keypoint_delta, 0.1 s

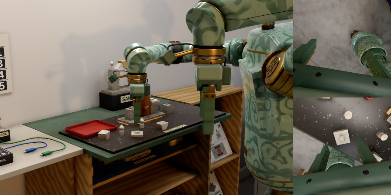R -33 386 1341, 0 100 0, -3 0 100, 60. L 124 239 808, 0 100 0, 8 0 100, 110. Base. Camera 468, 0 23 97, 100 0 0

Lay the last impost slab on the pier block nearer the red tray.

R500506500 L500500500 B500500500
